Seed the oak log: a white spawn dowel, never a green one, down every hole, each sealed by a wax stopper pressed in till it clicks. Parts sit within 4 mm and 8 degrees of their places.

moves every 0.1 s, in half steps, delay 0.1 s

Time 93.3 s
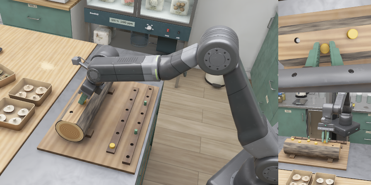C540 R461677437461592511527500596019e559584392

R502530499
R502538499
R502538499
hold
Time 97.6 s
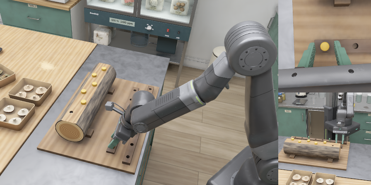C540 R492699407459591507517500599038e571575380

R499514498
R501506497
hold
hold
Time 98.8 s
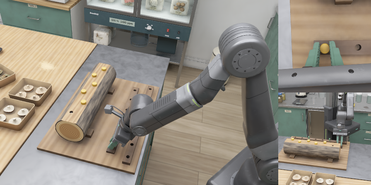C540 R492701406460591507517500599019e569576380

R489438506
R475424512
R458418518
R443420524
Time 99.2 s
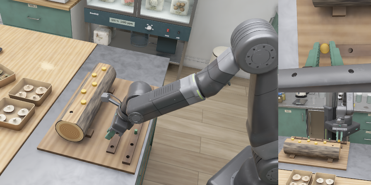C540 R487688409460591507517500599019e575573379

R433428527
R427442532
R419452535
R415466536500500500500
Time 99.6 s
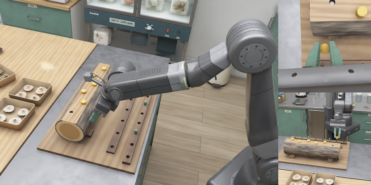C540 R472674415460591507517500599019e572574382

R417478536
R430494531
R446504522
R467506515
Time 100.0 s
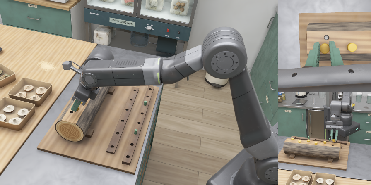C540 R456671422460592506517500599019e560582386

R482506509
hold
hold
hold
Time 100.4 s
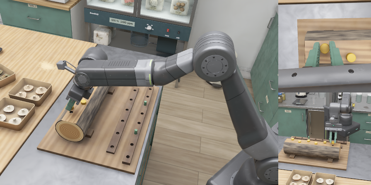C540 R452673424460591507517500599019e556586387

hold
R500508500
R500516500
R502518499
R504516499
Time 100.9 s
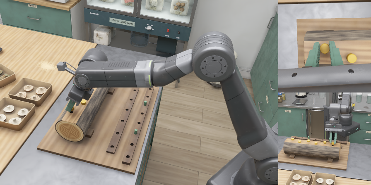C540 R451674424460591507517500599019e555587387

R504520499
R502526499
R502528499
R502536499
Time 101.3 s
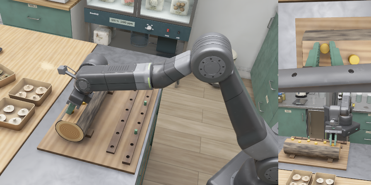C540 R451677424459591507517500599019e554587387

R502538499
hold
hold
R502520499
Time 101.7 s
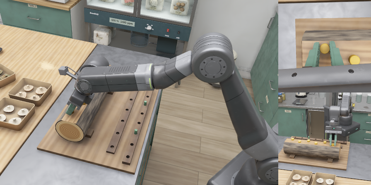C540 R451678424458590507517500599019e554587387

R502506499
R502498499
R502494499
R502492499
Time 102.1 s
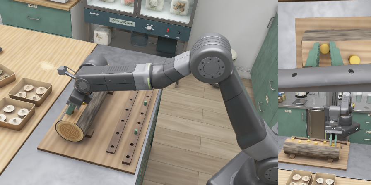C540 R451678424460591507517500599019e554588387

hold
hold
R502492499501500502515
hold
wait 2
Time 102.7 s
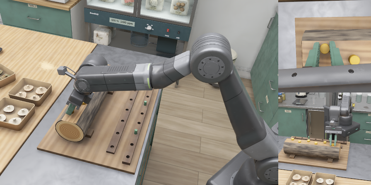C540 R451678424460591507517500599019e554587387

hold
hold
R504494500500500500532
R504482500
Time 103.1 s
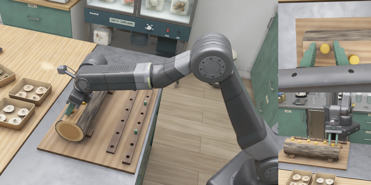C540 R451677424459591507517500599034e554587387

R510464498
R518450497
R535438495
R555432492
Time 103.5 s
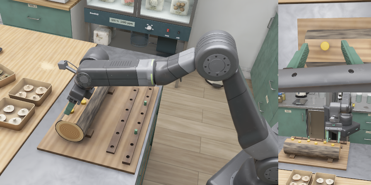C540 R453670424460591507517500599066e558584387

R562438489
R558454491
R545472494
R530482495
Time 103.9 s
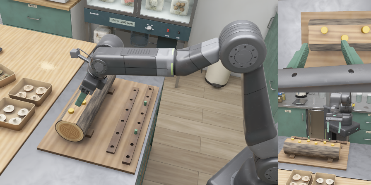C540 R465658422459591507517500599066e570576384

R518490495
hold
hold
hold
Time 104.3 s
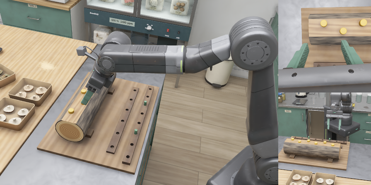C540 R469656421459591507517500599066e574573383

hold
hold
hold
hold
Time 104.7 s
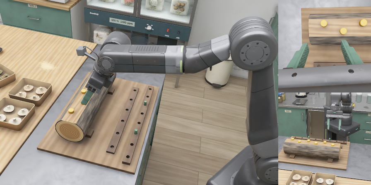C540 R469656421460591507517500599066e574573383

hold
hold
hold
hold
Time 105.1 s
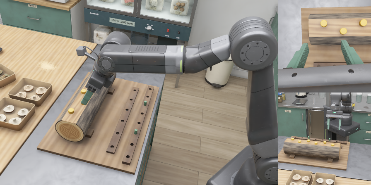C540 R469656421460591507517500599066e574573383

done
